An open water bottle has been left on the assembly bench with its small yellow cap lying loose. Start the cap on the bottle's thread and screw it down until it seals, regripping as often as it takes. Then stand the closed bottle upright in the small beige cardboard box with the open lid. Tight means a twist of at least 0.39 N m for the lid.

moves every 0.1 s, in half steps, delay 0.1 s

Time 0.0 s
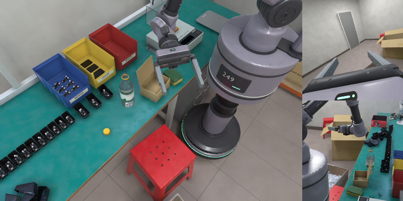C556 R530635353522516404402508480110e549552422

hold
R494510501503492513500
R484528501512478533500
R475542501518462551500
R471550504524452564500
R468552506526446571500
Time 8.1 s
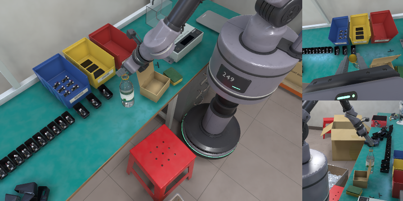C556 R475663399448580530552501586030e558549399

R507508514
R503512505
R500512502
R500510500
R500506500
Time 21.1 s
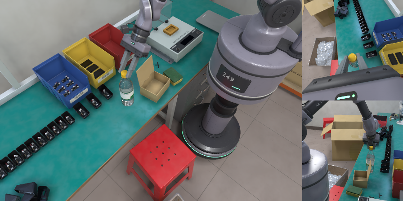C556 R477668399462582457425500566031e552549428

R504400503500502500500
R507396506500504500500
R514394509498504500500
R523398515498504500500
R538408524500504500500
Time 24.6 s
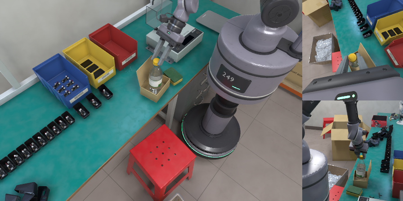C556 R511672420457582462434500575031e563540440

R500500500500500500519
hold
hold
hold
hold
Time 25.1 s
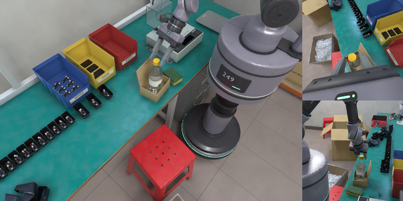C556 R511672420457582462434500575050e563540440

hold
R507490506500500500515
R516472513
R524456521500500500515
R530446524
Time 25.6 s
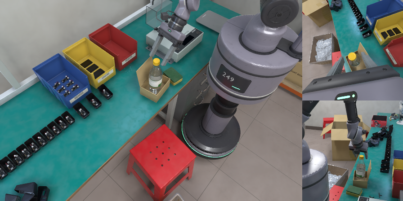C556 R512669421457582462434500575065e566538441

R530444524
R530448524
R524456521
R519464516
R514476511
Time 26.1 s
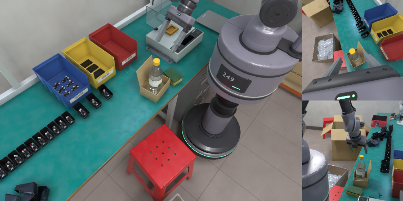C556 R520655428456582462434500575080e583528440

R507490506
hold
R498500500
hold
hold
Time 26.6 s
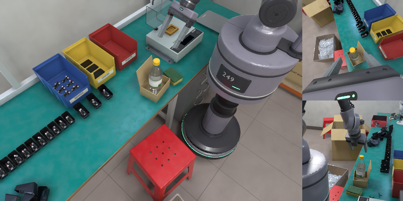C556 R522652429457582462434500575080e587526440

hold
hold
hold
hold
hold
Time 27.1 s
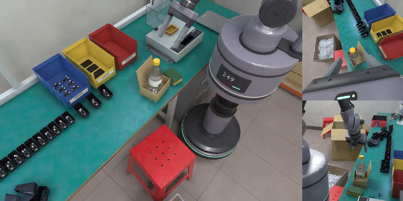C556 R522652429457582462434500575080e587526440

hold
hold
hold
hold
hold
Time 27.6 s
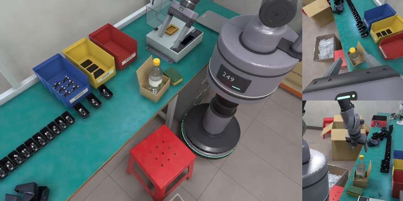C556 R522652429457582462434500575080e587526440

done
